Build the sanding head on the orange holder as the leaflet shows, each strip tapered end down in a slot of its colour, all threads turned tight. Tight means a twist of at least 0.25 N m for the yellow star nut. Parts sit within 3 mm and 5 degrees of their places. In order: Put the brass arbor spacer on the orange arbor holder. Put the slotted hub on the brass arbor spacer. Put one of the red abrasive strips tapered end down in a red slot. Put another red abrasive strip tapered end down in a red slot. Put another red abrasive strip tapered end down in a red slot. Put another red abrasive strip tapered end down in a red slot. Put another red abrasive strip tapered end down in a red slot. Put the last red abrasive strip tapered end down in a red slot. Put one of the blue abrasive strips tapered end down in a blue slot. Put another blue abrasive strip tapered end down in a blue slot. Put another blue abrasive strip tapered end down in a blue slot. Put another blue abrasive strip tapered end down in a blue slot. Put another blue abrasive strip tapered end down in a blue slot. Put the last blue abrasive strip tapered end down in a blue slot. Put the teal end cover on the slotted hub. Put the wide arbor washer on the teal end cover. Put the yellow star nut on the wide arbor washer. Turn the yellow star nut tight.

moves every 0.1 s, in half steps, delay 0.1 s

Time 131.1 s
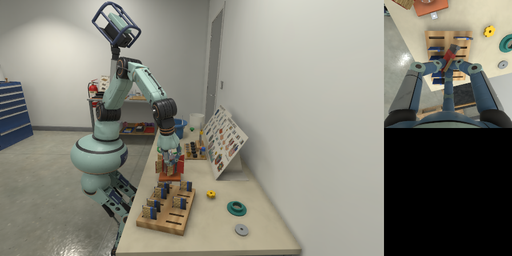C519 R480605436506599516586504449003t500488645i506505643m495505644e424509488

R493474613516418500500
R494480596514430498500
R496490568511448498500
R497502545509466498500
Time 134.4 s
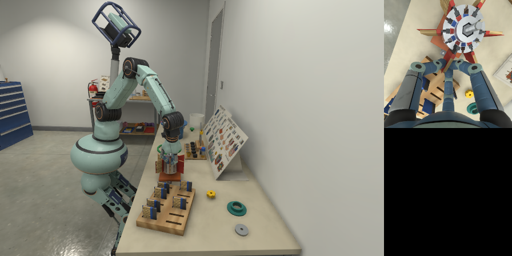C519 R477625461494596527599504510003t500488645i506505643m495505644e430511493

R500522500t500499500i501500500m499500500
R500512500t500497500i503501500m497502500
Rt500497500i503501500
Ri502501500
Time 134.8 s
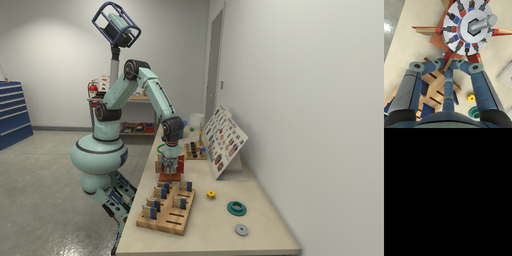C519 R477629461494596526599504510009t500484646i508507644m492507644e432513491

hold
Ri502501501m497501501
R500496500i504502502m495501502
R500482500t500499501i505502502m494502502
R499466498t500494501i509504502m491504502
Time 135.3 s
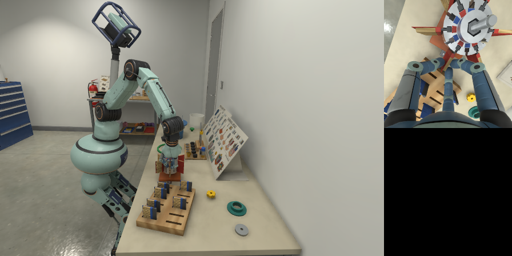C519 R477629461494596526599504510012t500484646i510508644m490508645e432513491

R499460498500502500500t500494501
R499460498500506500500i506502501
R496472493497518503500
R493486483493530504500t500499500
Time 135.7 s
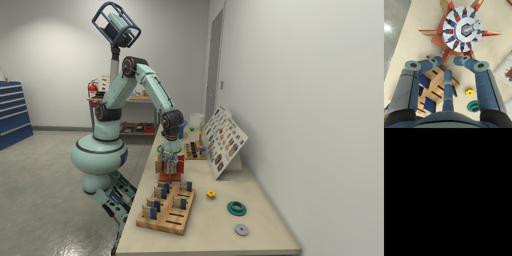C519 R477621461494596526600504508028t500478647i518511646m481511647e429510493

R489498472491548505500m499500500
R488502465488564508500
R486506459488578508500
R482510455487588506500
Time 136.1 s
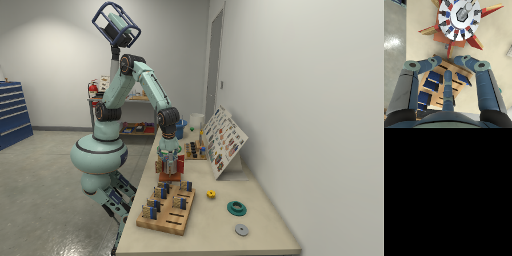C519 R475619455499598521596507472030t500477647i519511647m480512647e426508493

R481516451487596503500
R479524449490598501500
R481532451492596497500
R482536452493592495500
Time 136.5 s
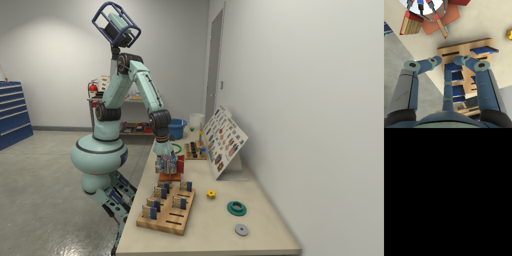C519 R471623444507599510554505416030t500477647i520511647m480512647e423507491

R483532459495582494500
R485528465498568494500
R490522477498548494500
R494514484499532496500
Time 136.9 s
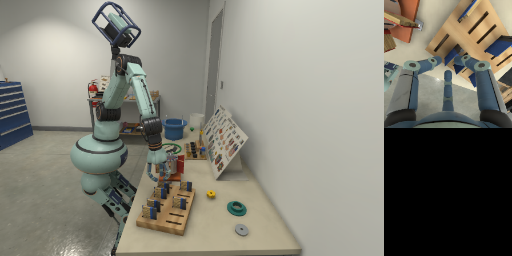C519 R468630434514599500495501400030t500477647i520511647m480512647e423508487

R498506491499516498500
hold
hold
hold
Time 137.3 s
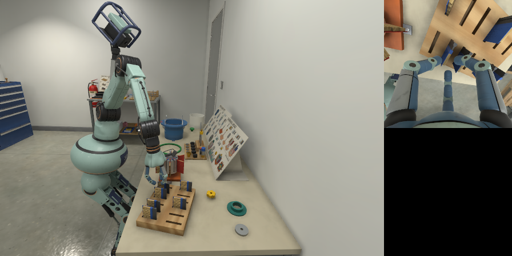C519 R467632432515599497480500402030t500477647i520511647m480512647e423509486

R501510502500498500500
R503522503t500506500i495497500m505497500
R503526503t500505499i497498499m503498499
R501522502t500512495i485492493m515491493
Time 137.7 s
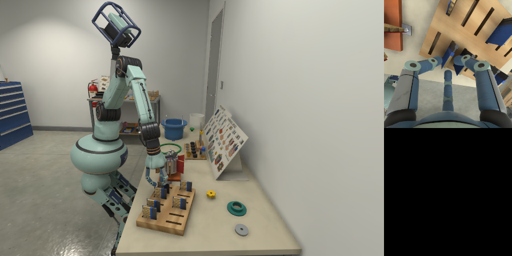C519 R467635433515599497481500402026t500480647i518510647m482511647e424510485

R500512500t500505500i496498500m504497500
Rm502499501
Rt500495502i506503503m499500503
Rm502499501
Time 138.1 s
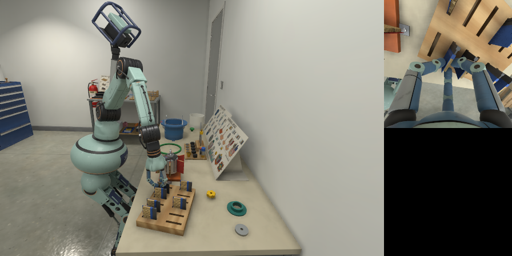C519 R467637433515599497481500402013t500485646i512508646m488507646e425511484

Rt500511495i487492493m512493493
Rt500523489i474485483m523486483
Rt500503501i498498501m500500501
R500498500t500502499i502499501m500497500
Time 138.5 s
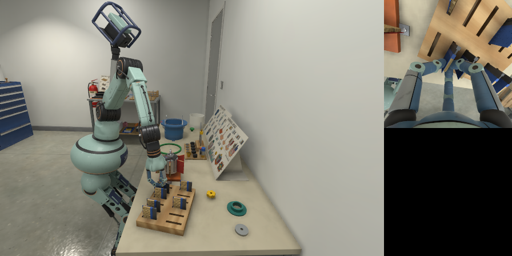C519 R467637433515599497481500402003t500488645i506505643m494505643e425512484

R500480500t500511494i490492493m512491492
R500456506500502500500t500521486i478486481m523485480
R498428525500508500500t500518489i481488484m519487484
R496408546500516500500i483489487m518487486
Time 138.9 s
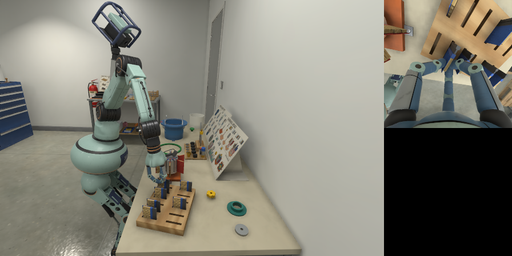C519 R467631434515599497480500402002t500488645i506505643m495505643e423509487

R494402569502524499500
R496406586503532500500t500518490i482488486m519487485
R495416597503536500500
R495426606503538500500
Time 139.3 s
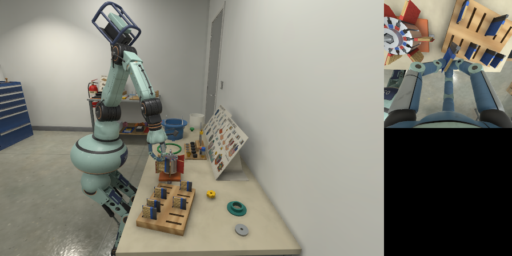C519 R466610449515599494460500408002t500488645i506505643m495505643e413496503

R493436610503540500500
R493448604503538497500i482488487m519487486
R494462587503532497500t500517490m518487486
R495474571503526500500i483488487
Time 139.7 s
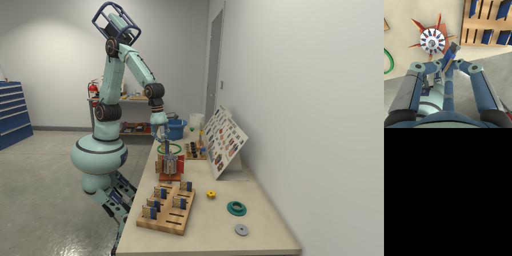C519 R465596472515598490436502423002t500488645i506505643m495505644e399487522

R497488569503526500500t500517491i483489487
R497498572502526499500m517488487
R497500564502522499500t500516491i484489488
R497506548502518499500t500516491
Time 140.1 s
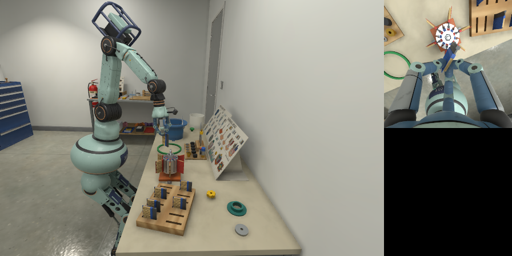C519 R464594487513598487422502437002t500488645i506505643m495505644e391485528

R499526530502512499500i485490489m516489488
R500546518502506499500t500515492
R499552508m515489489
R500548503502502499500i486490490
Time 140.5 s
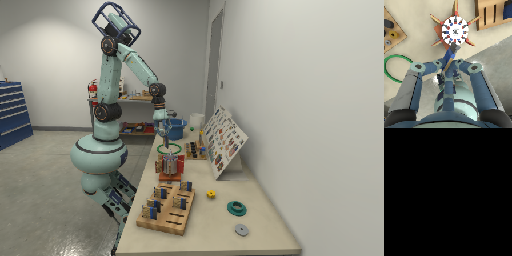C519 R464601493513598487418503443002t500487645i506505643m495505644e391485528

R500540503
R500532500500500500500t500514492i486491490
R500518500
Rm514490489
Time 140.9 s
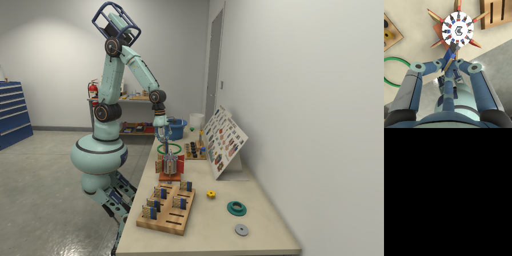C519 R463609494513598487417504444003t500487645i506505644m495505644e397487526

hold
hold
hold
R500500500500496500500
R500500500500494500500
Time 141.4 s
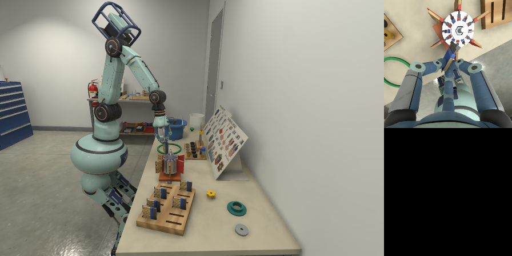C519 R463609494513598487417504444003t500487645i506505644m495505644e397487526

R500500500500494500500
R500500500500496500500
hold
R499502498
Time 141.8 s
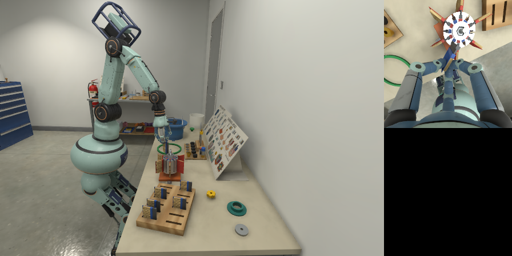C519 R463609494514598488420504440003t500487645i506505644m495505644e397487526

R500506500
R502510499
R502510499
R500508500
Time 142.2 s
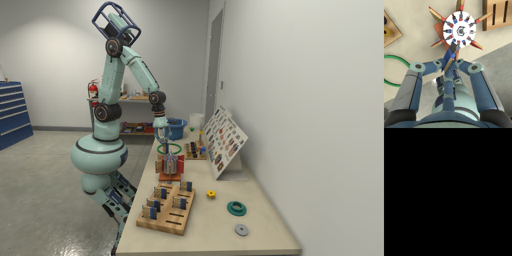C519 R464611494514598488420504440003t500487645i506505644m495505644e398487525

hold
hold
hold
R500514500500502500500
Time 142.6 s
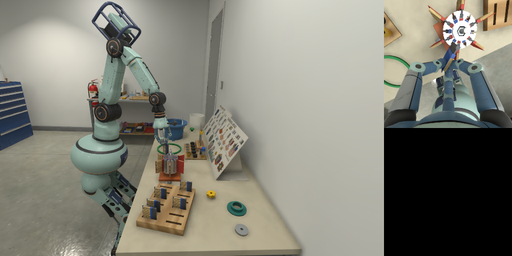C519 R464612494514598488420504440003t500487645i506505644m495505644e399487525

R501530502499504498500
R501542502499504498500
R501548502500504500500
R500546500
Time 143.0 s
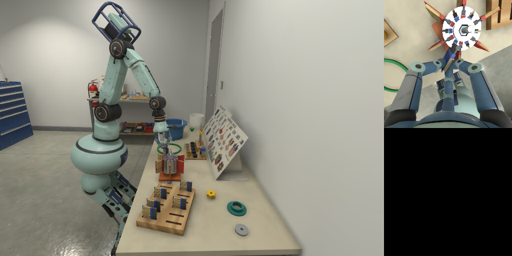C519 R464619494514598487418504443003t500487645i506505644m495505644e404489524

R500542500t500511494i490493493m511492492
R500532500t500504498i496498498m504497498
R500522500t500499500i501501500m499501500
Rt500497500i503502500m497502500
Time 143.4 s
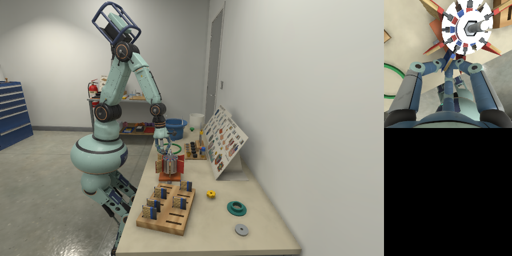C519 R464627494514598487418504443005t500486646i507506644m494506644e412492521

R500504500t500497500
hold
hold
R500480500i504501501m495502501
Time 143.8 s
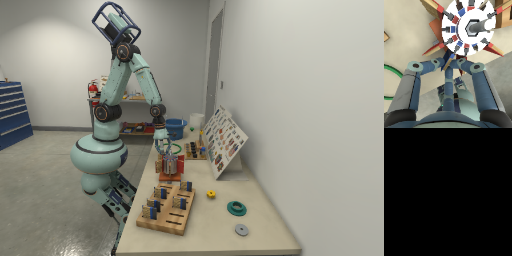C519 R464628494514598487418504443010t500483646i509507644m492507644e413492521

R499458498t500495500i509504502m490504502
R502434493499498498500t500494500i509504502m489504502
R510420484499494498500t500495501i507503502
R519428464500486500500i504502501
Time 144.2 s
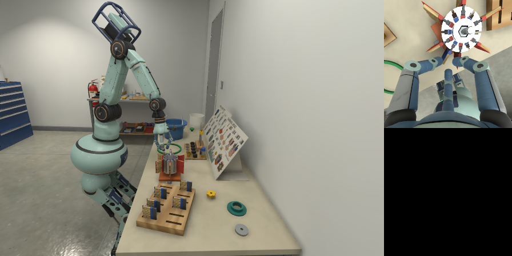C519 R464617493515598487419504442025t500479646i517510646m483510646e405489523

R529446445500478500500
R542468421497470500500
R550486405497464500500
R547504408497464500500
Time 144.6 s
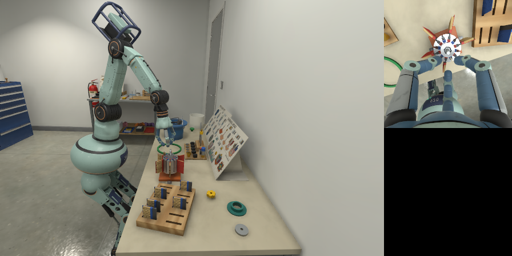C519 R473607476517598490434504425029t500477647i520512646m481511646e406490519

R542518418496468498500
R542538418496468495500
R545554412496466495500
R547564411495466497500
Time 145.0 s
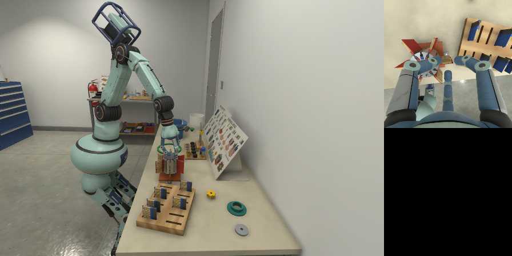C519 R482613460521598493452504412029t500477647i520512646m481511646e415495510

R545566415493466495500
R539562426493470495500
R531554438495476497500
R523540459495484497500
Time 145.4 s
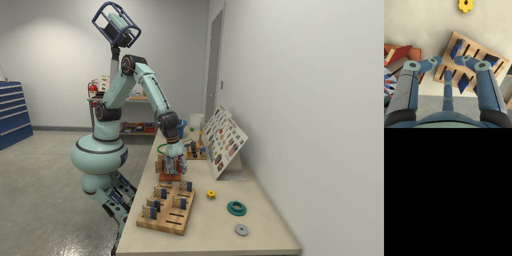C519 R491626442524597495474501403029t500477647i520512646m481511646e428508494

R513526475497490497500
R506512489
hold
hold
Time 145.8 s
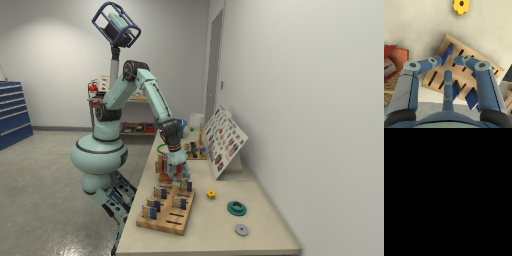C519 R494631437525597495480501402029t500477647i520512646m481511646e431514489

hold
R502514499
R502526499500498500500t500506500i496497500m504497500
R502528499t500505499i497498499m503498499
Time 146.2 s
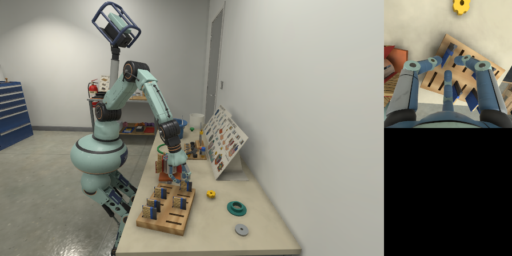C519 R494634437525597495481500402028t500478647i519511646m481511646e433516488

R500524500t500512495i486492494m514492494
R498516501t500505500i496498500m503498500
hold
Rt500495502i501500503m494503503
